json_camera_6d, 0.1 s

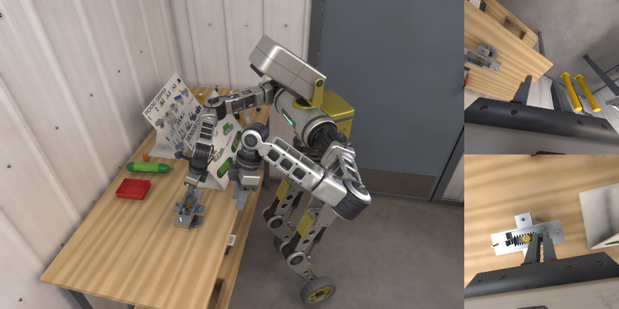R -161 134 1289, -27 68 68, 26 -63 73, 7. L 17 132 942, -20 86 47, 20 51 -84, 39. Base. Camera 1883, -7 -77 -63
{"right": {"position": [-0.161, 0.134, 1.289], "rotation": [-0.929, -0.371, 0.007, 0.258, -0.631, 0.731], "gripper": 0.007}, "left": {"position": [0.017, 0.132, 0.942], "rotation": [0.960, 0.073, 0.269, 0.196, 0.506, -0.840], "gripper": 0.039}, "base": [0.000, 0.000, 0.000]}

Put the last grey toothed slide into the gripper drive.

{"right": {"position": [-0.161, 0.135, 1.289], "rotation": [-0.928, -0.371, 0.007, 0.258, -0.631, 0.732], "gripper": 0.000}, "left": {"position": [0.017, 0.132, 0.942], "rotation": [0.960, 0.073, 0.269, 0.196, 0.506, -0.840], "gripper": 0.039}, "base": [0.000, 0.000, 0.000]}
